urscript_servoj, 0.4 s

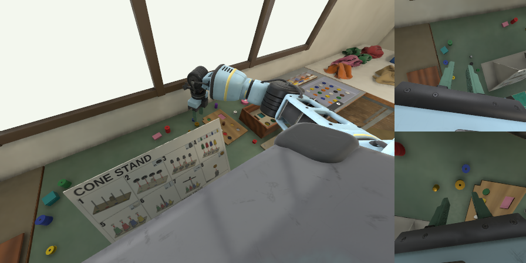R joints 93 38 -75 71 -104 89 3, 592 -299 885, -1 -1 -100, 49 -87 0, 48. L joints 136 86 -92 130 -84 78 21, 416 347 1124, 46 -21 -86, -43 -90 0, 26. Torso joints 451. Base. Head -30 50. Camera 154 -39 1362, 56 -32 -77, -50 -87 0
servoj([1.6240, 0.6641, -1.3152, 1.2445, -1.8237, 1.5550, 0.0443]) # right
rq_move(143) # right
servoj([2.3786, 1.5022, -1.6106, 2.2672, -1.4746, 1.3552, 0.3579]) # left
rq_move(194) # left
set_torso([0.451])
set_base([0.000, 0.000, 0.0000])
set_head([-0.5253, 0.8733])

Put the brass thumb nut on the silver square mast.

servoj([1.6117, 0.6302, -1.3225, 1.1773, -1.8394, 1.5208, 0.0141]) # right
servoj([2.3780, 1.5026, -1.6111, 2.2664, -1.4741, 1.3538, 0.3564]) # left
set_base([0.000, 0.000, -0.0001])
set_head([-0.5242, 0.8732])
